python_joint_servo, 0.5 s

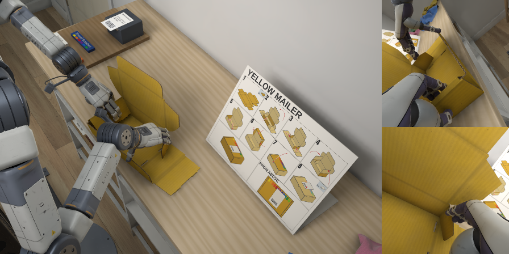R joints -11 25 -27 121 0 -60 37, 404 -130 936, 6 14 -99, 100 7 7, 96, tips 12 -27 116, 21 105 125, -1 101 125, -13 105 122, -28 102 103. L joints 46 51 -98 111 37 -22 -4, 371 97 901, 19 -5 -98, -16 98 -8, 33, tips 14 -43 122, 28 -93 128, 3 -89 125, -13 -93 122, -18 -32 69. Torso joints 900. Base. Camera 72 -798 1907, 38 51 -77, 80 -60 0
right.servo_j([-0.198, 0.431, -0.468, 2.114, 0.002, -1.052, 0.637])
right.gripper.move(0.096)
right.move_thumb(0.012, -0.027, 0.116)
right.move_index(0.021, 0.105, 0.125)
right.move_middle(-0.001, 0.101, 0.125)
right.move_ring(-0.013, 0.105, 0.122)
right.move_little(-0.028, 0.102, 0.103)
left.servo_j([0.809, 0.886, -1.713, 1.933, 0.648, -0.381, -0.074])
left.gripper.move(0.033)
left.move_thumb(0.014, -0.043, 0.122)
left.move_index(0.028, -0.093, 0.128)
left.move_middle(0.003, -0.089, 0.125)
left.move_ring(-0.013, -0.093, 0.122)
left.move_little(-0.018, -0.032, 0.069)
torso.move(0.900)
base.move(0.000, 0.000, 0.000)

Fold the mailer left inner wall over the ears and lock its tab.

right.servo_j([-0.190, 0.431, -0.469, 2.104, 0.017, -1.063, 0.635])
right.move_thumb(0.011, -0.029, 0.115)
right.move_middle(0.012, 0.110, 0.124)
right.move_ring(-0.012, 0.105, 0.122)
right.move_little(-0.028, 0.104, 0.103)
left.servo_j([0.815, 0.884, -1.716, 1.930, 0.654, -0.381, -0.076])
left.gripper.move(0.018)
left.move_thumb(0.015, -0.047, 0.119)
left.move_index(0.028, -0.090, 0.129)
left.move_middle(0.003, -0.086, 0.125)
left.move_little(-0.018, -0.032, 0.068)
